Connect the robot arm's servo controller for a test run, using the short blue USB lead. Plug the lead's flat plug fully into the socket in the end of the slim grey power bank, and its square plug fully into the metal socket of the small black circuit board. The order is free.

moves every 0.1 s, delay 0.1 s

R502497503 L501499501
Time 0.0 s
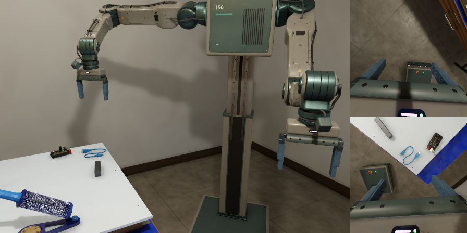C518 R410567543500600500405500532110e418478627 L579583407500600500405500531110e607549491

R500498502
R495502501498502502500e500505502
R486508498494505505500e502516505
R476516494490509508500e504535514
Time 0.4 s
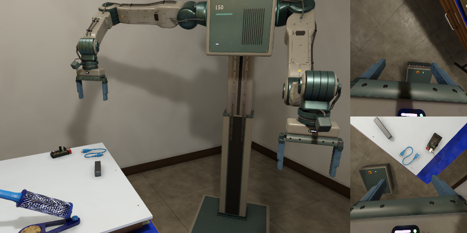C518 R408568542498600498406499533110e418479627 L579583407500600500405500531110e607549491

R464523491486513511500e507539515
R455530491483516514500e509549516
R449535490480519516500
R448539492478520517500
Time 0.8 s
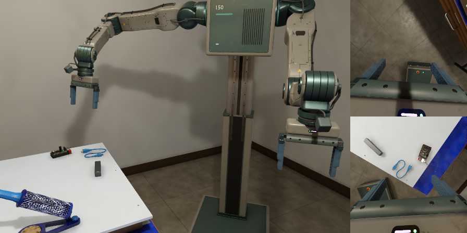C518 R395577539484597483413494549110e420492632 L579583408500600500405500531110e607549491

R450542494477520517500
R456544497477519517500
R464544500478517516500
R474543502480515514500
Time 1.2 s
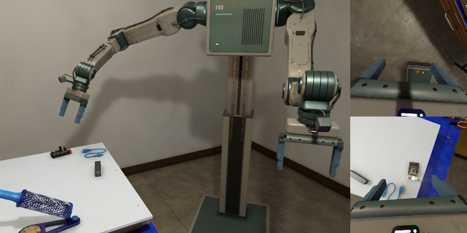C518 R379591537461586466427494568110e427514637 L579583408500600500405500531110e607549491

R483541503482512512500
R491537503485509509500
R497531502489506507500
R501523502492504505500
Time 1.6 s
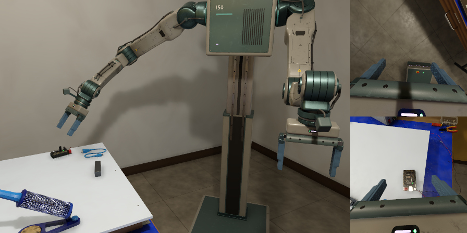C518 R374604538448574458435499576110e437531639 L579583408500600500405500531110e607549491

R503514501495502504500
R503506501497501502500
R502501501
hold
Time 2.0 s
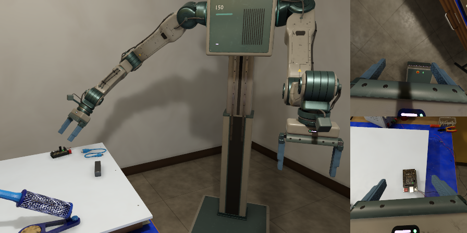C518 R375608538445571455437500578110e440535639 L579583408500600500405500531110e607549491

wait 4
R502497501
R503496501
hold
hold
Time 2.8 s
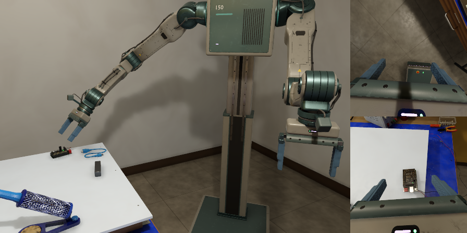C518 R375608538445571455437500578110e440535639 L579583408500600500405500531110e607549491

R501497501
hold
hold
R500507500500500500460
R499516499
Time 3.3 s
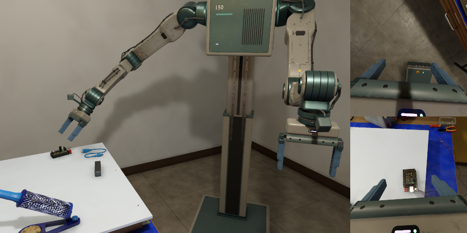C518 R375608538445571455437500578110e440535639 L579583408500600500405500531110e607549491

R498526498
R497530497
R497530496
R496528495
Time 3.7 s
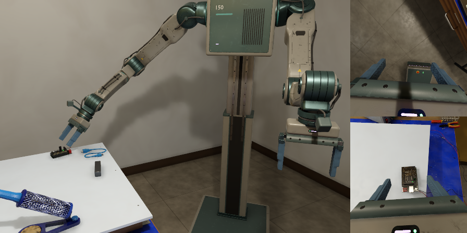C518 R374618537446571455437500577070e445544635 L579583408500600500405500531110e607549491

R496522496
R496516496
R497509497
hold
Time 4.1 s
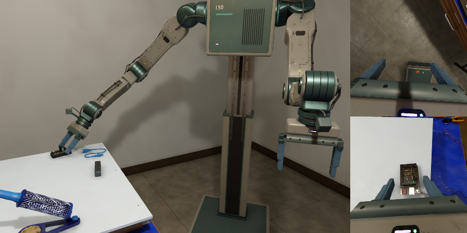C518 R372624535446571455437500578070e449550630 L579583407500600500405500531110e607549491

hold
R501498501
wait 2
R501499501500499501500
R501500501
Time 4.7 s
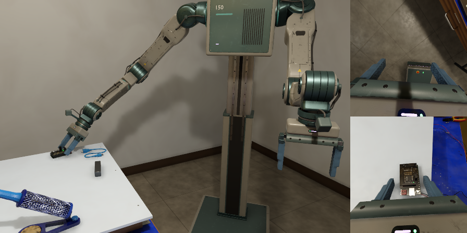C518 R372625535445571455437500577070e449550629 L579583408500600500405500531110e607549491

R501501501
R501501501
R502502501
R502502501
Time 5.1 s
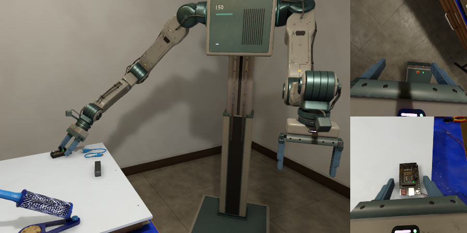C518 R372626535445571455436500577070e449551629 L579583408500600500405500531110e607549491

R502502501
R501502501
R501503501
R501498501
